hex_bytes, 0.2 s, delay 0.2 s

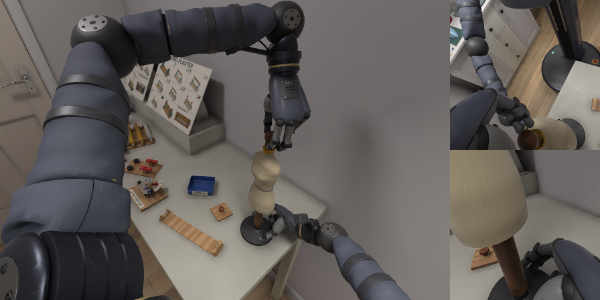R 108 611 418, -75 66 4, -2 -8 100, 66, tips 15 6 124, 24 87 125, 6 87 125, -10 40 66, -21 39 59. L 103 275 414, -7 96 27, -22 -28 94, 29, tips 14 -25 124, 24 -68 125, 5 -68 125, -10 -43 56, -22 -42 51. Base. Head 45 37. Camera 1438, 0 60 80, 100 0 0

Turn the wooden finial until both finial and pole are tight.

8008008008008008007848008008008008008008008008008008008008008008007FB8028017F99C333EB128018137F78008008008007F4800803808819800800800800800800800800
